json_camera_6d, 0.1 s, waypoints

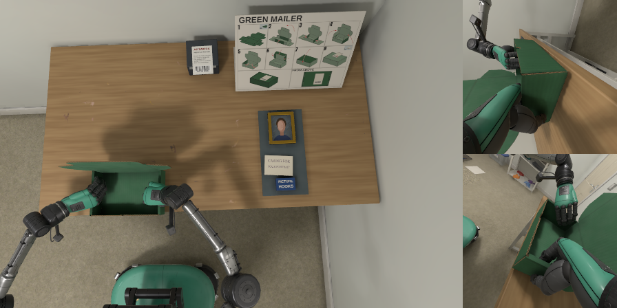R -257 164 1080, 0 18 98, -100 -10 2, 4, tips 16 27 124, 22 46 124, 6 47 126, -12 50 121, -27 51 110. L -482 109 1079, 3 -61 79, -100 -3 1, 4, tips 15 -42 123, 21 -61 124, 4 -61 125, -13 -61 121, -27 -61 109. Base. Camera 1928, 0 -18 -98
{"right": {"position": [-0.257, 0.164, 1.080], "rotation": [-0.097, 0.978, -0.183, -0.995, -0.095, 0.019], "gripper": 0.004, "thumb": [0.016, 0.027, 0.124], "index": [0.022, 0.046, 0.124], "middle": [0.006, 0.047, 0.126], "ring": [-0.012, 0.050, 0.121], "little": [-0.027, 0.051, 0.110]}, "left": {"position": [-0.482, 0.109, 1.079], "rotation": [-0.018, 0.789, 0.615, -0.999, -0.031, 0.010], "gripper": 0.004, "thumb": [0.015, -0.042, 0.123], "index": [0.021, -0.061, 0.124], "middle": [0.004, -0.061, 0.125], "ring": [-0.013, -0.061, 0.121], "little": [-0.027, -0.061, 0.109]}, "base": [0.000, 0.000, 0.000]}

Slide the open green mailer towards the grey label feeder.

{"right": {"position": [-0.256, 0.164, 1.080], "rotation": [-0.103, 0.978, -0.183, -0.995, -0.101, 0.019], "gripper": 0.000, "thumb": [0.019, 0.055, 0.114], "index": [0.020, 0.036, 0.119], "middle": [0.005, 0.037, 0.120], "ring": [-0.012, 0.047, 0.120], "little": [-0.027, 0.048, 0.108]}, "left": {"position": [-0.483, 0.110, 1.079], "rotation": [-0.012, 0.790, 0.613, -1.000, -0.026, 0.015], "gripper": 0.001, "thumb": [0.016, -0.064, 0.112], "index": [0.020, -0.052, 0.121], "middle": [0.005, -0.052, 0.121], "ring": [-0.012, -0.058, 0.120], "little": [-0.027, -0.061, 0.109]}, "base": [0.002, -0.002, 0.000]}
